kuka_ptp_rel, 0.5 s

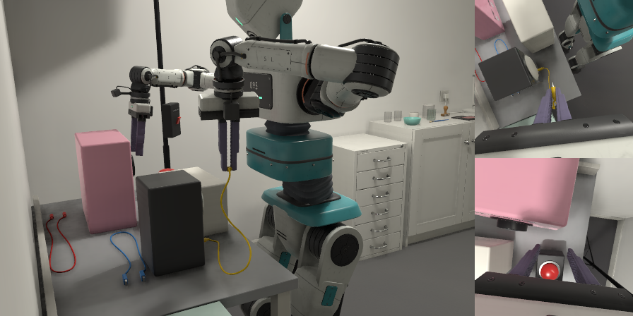R joints 95 80 -87 114 -90 89 -147, 417 -392 189, 14 1 -99, 1 -100 -1, 70. L joints 123 67 -104 125 117 -89 -45, 333 231 262, -4 -17 -98, -97 24 0, 11. Torso joints 380. Base. Camera 735 1183 520, -40 -89 -23, -91 41 -3

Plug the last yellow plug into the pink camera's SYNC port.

L: PTP_REL {A1 -0.38, A2 -0.33, A3 -0.58, A4 2.03, A5 -1.71, A6 1.56, A7 5.79}
L: GRIP(0.2)
